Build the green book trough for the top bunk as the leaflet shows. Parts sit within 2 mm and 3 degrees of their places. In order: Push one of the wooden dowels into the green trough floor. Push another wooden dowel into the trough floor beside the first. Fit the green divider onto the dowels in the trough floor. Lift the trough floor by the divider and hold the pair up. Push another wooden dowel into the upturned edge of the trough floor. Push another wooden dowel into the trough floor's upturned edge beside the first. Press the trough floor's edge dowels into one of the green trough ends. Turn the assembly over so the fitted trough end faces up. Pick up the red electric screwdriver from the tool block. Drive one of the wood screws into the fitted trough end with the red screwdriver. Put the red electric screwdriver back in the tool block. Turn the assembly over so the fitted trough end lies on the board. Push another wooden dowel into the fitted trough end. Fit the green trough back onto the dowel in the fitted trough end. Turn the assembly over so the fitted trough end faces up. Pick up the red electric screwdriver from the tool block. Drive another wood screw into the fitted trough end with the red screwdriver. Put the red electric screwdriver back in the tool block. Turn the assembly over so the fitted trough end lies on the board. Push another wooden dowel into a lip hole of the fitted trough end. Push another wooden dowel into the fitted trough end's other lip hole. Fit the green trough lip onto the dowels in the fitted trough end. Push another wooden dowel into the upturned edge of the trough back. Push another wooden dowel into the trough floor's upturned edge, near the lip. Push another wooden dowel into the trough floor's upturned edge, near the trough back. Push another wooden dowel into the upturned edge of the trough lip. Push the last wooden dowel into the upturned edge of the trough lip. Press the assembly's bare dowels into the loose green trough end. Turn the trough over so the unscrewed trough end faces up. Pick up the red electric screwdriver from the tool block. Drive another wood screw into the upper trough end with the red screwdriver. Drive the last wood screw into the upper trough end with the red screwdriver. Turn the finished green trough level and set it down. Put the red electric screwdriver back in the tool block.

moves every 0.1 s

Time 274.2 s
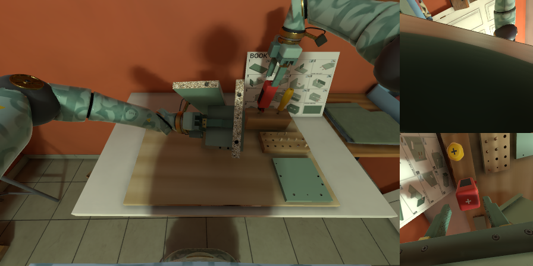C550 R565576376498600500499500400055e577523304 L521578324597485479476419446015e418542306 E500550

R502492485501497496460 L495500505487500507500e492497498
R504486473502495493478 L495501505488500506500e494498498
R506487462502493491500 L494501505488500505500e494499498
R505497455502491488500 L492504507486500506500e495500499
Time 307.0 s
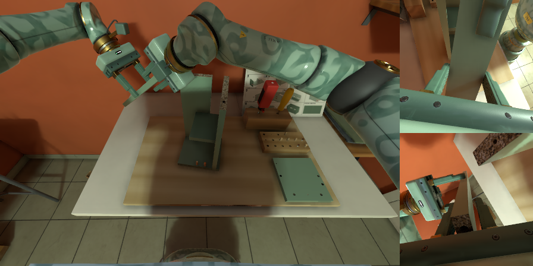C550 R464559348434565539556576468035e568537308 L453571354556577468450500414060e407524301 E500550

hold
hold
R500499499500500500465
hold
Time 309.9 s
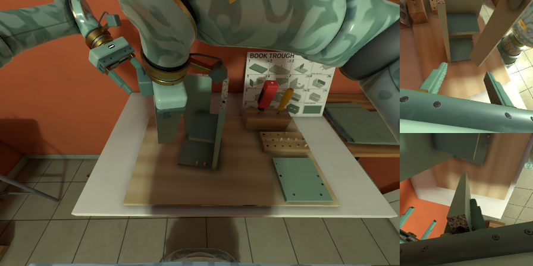C550 R478561317480594527523531408015e561519306 L453567352562571467452501412070e406523301 E500550

R512505486489514496500 L531517465495493484500
R514505487490514496500 L531517464495493484500
R517505488490514495500 L530516465494493484500
R519506490490514495500 L529516466494494484500
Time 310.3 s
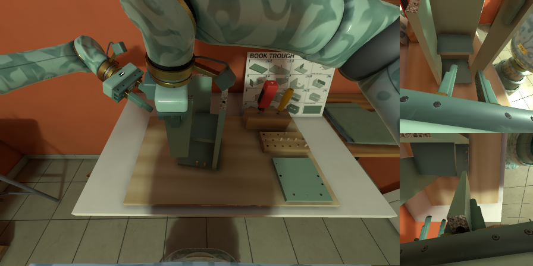C550 R485563312491599515505515401015e560519306 L466575337579553469462504408035e390534292 E500550

R522508492490514495500 L526515468494494484500
R526510499490513496500 L524513472494493484500
R528512511491512496500 L521511476494493484500
R524513519494509497500 L518509480494493484500
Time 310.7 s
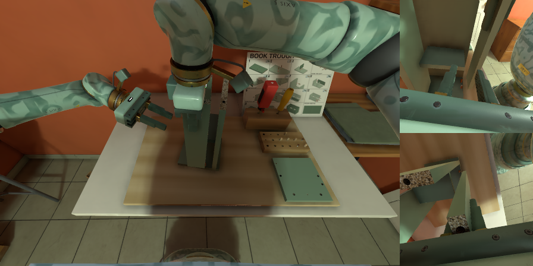C550 R494567313498600503488503401015e566522307 L475580327590534473470504405035e383546286 E500550

R514510518497504498500 L515506484494494484500
R505506512 L512503488494494484500
L510501492494493484500
L510500494495494486500
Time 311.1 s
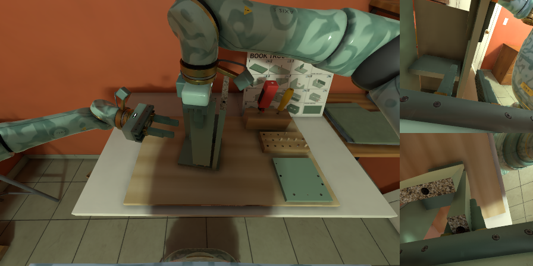C550 R498571318500600500485500401015e569524306 L481582321598507482481501402035e381556281 E500550

L513500495497496491500
L514500496499498495500
L509500498
R500499500
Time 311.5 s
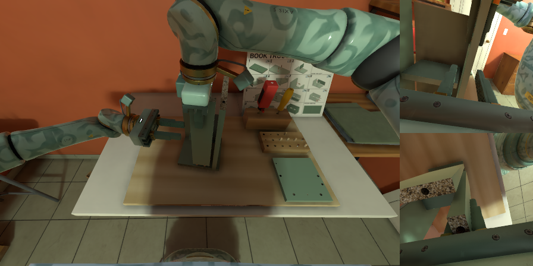C550 R498571318500600500485500401015e569523306 L485582320599500484484500401035e382561280 E500550

hold
hold
R499500503500501500500 L513501498499500500500
R499502506500502500500 L526502497
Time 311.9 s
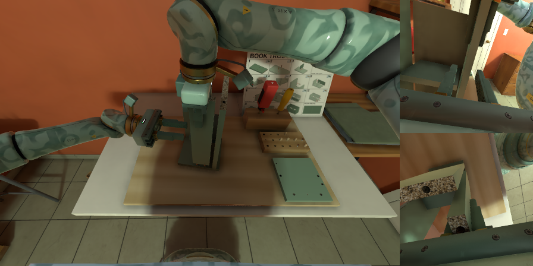C550 R498571320500600500484500401015e568523307 L489582320599499484484499401035e383562281 E500550

R499504505 L530502496
R500505502 L526500495
R500505499 L519499495
R500504499 L513499497
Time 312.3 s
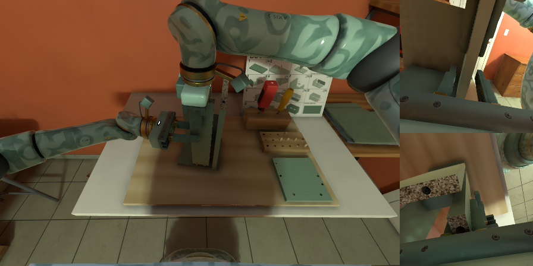C550 R498573320500600500483500401015e568525307 L499582319599499484484500401035e389565285 E500550

R500503500 L507500499
hold
hold
hold
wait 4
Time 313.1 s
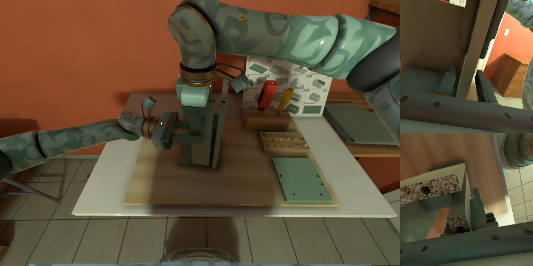C550 R498573321500600500483500401015e568525307 L500583318599500484484500401035e390565286 E500550

L500499501500500500465
hold
L500500500
hold
